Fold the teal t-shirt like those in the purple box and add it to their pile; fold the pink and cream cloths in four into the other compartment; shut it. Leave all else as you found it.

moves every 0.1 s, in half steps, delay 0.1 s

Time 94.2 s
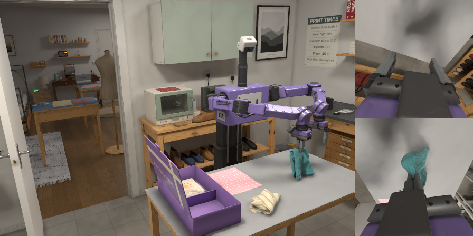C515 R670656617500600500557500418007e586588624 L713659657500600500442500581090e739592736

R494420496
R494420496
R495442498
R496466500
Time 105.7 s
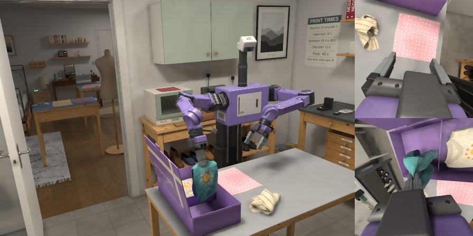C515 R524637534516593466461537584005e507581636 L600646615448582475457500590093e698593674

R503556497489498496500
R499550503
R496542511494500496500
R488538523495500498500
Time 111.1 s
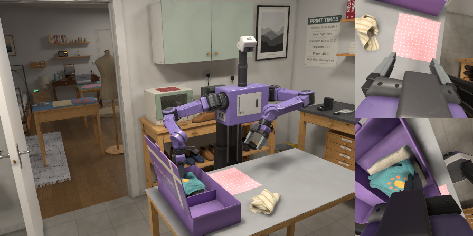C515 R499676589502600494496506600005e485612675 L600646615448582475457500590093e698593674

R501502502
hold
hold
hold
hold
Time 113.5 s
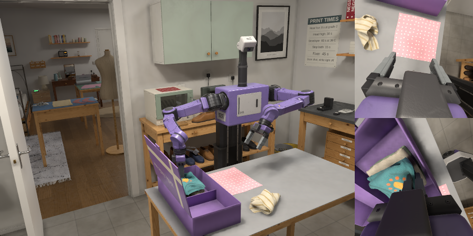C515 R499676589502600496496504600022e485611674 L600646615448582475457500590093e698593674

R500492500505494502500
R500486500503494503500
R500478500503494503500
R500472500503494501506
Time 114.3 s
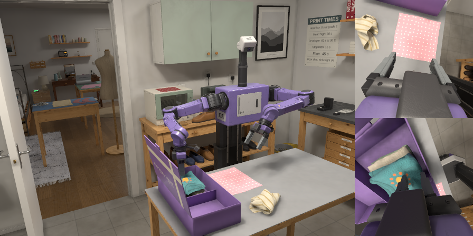C515 R499669589500600499487501599035e485609672 L600646615448582475457500590093e698593674

R512438497500484500500
R516442497500484500510
R518448496500482500500
R521454493501480502510
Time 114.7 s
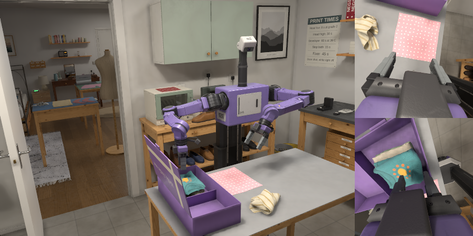C515 R501660589500600499479501598050e485608671 L600646615448582475457500590093e698593674

R526460490500478500500
R532462488500478500510
R536466488500478500500
R542466486500478500510
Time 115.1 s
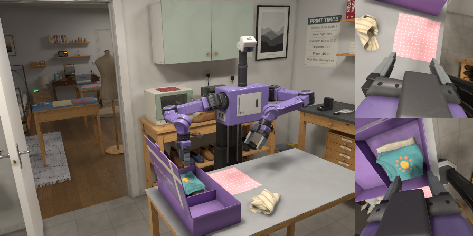C515 R505653587500600499467501595070e485606668 L600646615448582475457500590093e698593674

R547470483500478500500
R552474479500478500510
R556478477500480500500
R556482479500480500500
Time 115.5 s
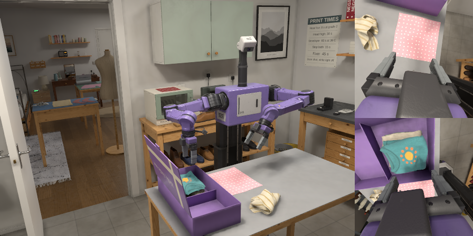C515 R512649584500600499456501590090e487603663 L600646615448582475457500590093e698593674

R542488486
R525494491500492500500
hold
hold
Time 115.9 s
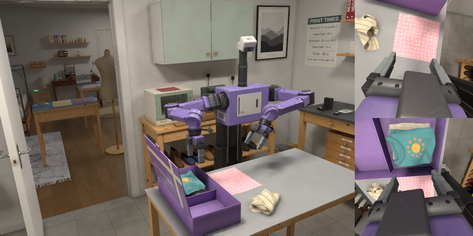C515 R519647582500600499450500586090e488601660 L600646615448582475457500590093e698593674

hold
hold
R523498518500488500500 L533500516505488496500
R546498534500476500500 L566502530509474491500e540466526
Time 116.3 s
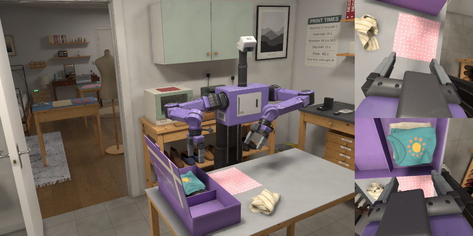C515 R519647582500600500449500586090e488601660 L601646615449582475457500590093e699593674

R568498549500468500500 L593502542514464487500e554456537
R577498555500464500500 L604504548515460485500e554448544
R579498559500464500500 L606504547515458485500e551450545
R578500557502464499500 L605506545517458484500e547450547
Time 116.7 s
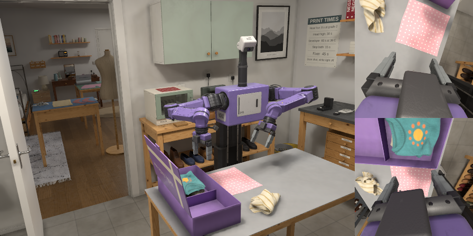C515 R532646591500600499432501573090e487602661 L618647622462588472437498577093e708585680

R575502556502464499500 L600506543518458486500e540454546
R576502558502462499500 L597506542517458484500e536454545
R579500559500462500500 L596506543517458484500e530458543
R579498559500462500500 L593506542517456484497e524460540
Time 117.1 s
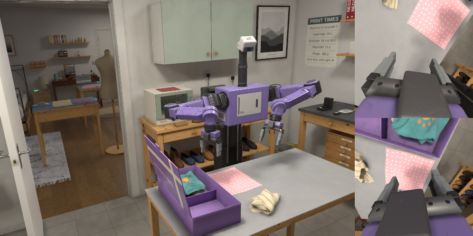C515 R543647598500600500420500560090e488602661 L631648628474592472423497563093e714578688

R579498559500464500500 L590504541517456484500e522462539
R579500559502464499500 L587506538518458486500
R577502560502462499500 L582506538517458488500
R577502560502462499497 L579506535515460494500
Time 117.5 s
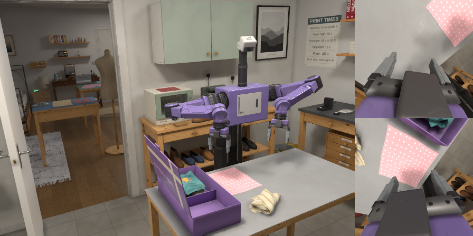C515 R555647607500600500410500543090e489600658 L645649633487596476410499543090e718573694

R580502561500460500500 L576506534514460496500
R580504561500460500500 L574506533513460499497e528492542
R580506561500460500500 L572506534513460501500e528496542
R578508562502460499500 L571506532513460501500e526498543
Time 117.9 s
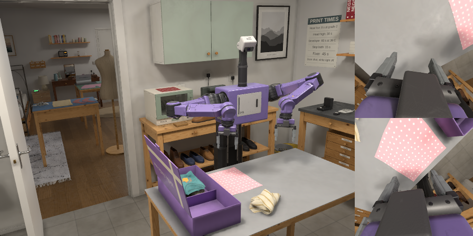C515 R570647617499600499402499519087e492596651 L659650639494598481402498520087e722570700

R578510562502460499500 L568506531513460501500e522496540
R578510562501460497497 L566506530513460499497e519496538
R579512564499460498500 L563508529513460501500
R579512564499460498500 L562508527513462501500
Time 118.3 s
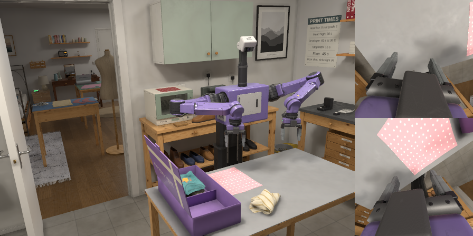C515 R581649625500600500400500500084e499590643 L668651643497599486400497501084e726570707

R579514564500460500500 L560508526513462501500
R580514563500462500497 L559508524513462499500
R580516563502462499500 L556510523513460499500
R581516565502460499500 L554510522513460499496e511502524
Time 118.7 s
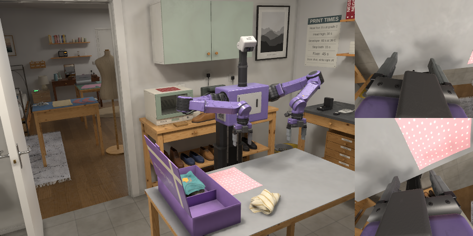C515 R593651635499600499402499479081e511584632 L677652647499600493402498479084e728569712

R581518565501460497500 L551510521513460501500
R578516562499462498500 L548508518511464500500
R556512547501472497500 L534506513509472500500
hold
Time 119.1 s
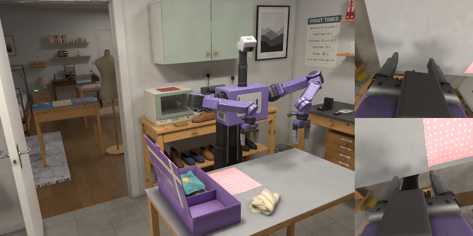C515 R606654645500600499409499458081e527579624 L686654650500600499409500459080e730570715

R511502510
hold
R500500500500500500500
hold
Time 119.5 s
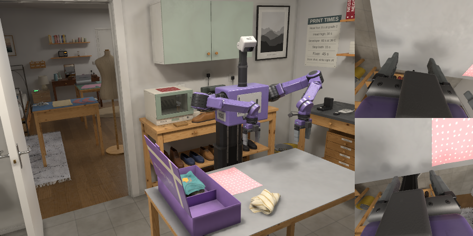C515 R607654646500600500410500457081e528579624 L686654650500600500410500457080e730569715

R502500499
hold
hold
hold
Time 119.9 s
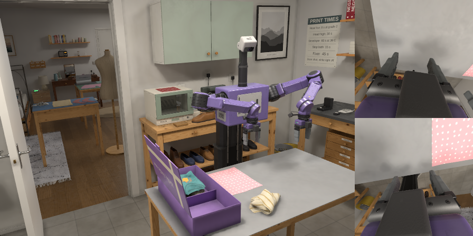C515 R607654646500600500410500457081e529579623 L686654650500600500410500457080e730569715

R498500496
R499500498
hold
hold
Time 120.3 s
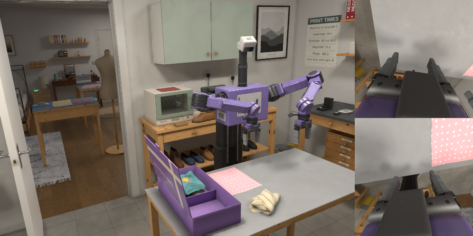C515 R607654645500600500410500457081e528579624 L686654650500600500410500457080e730569715

hold
B500500501
B500500506
B500500512
B500500520
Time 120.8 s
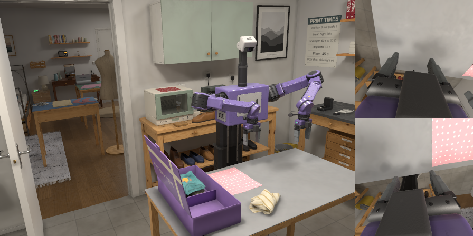C515 R608654645500600500410500456081e530579622 L687654651500600500410500456080e730569717

B500500526
B500500533
B500500538
L501500502 B500500544
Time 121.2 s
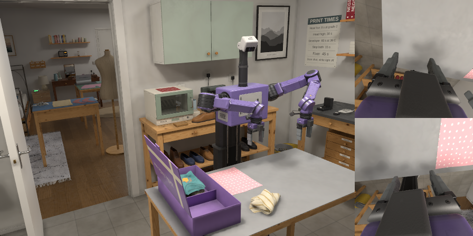C515 R617654646500600500416500446081e540579616 L695654660500600500415500447080e730569728

B500500549
R503500501 B500500555
B500500560
B500500565
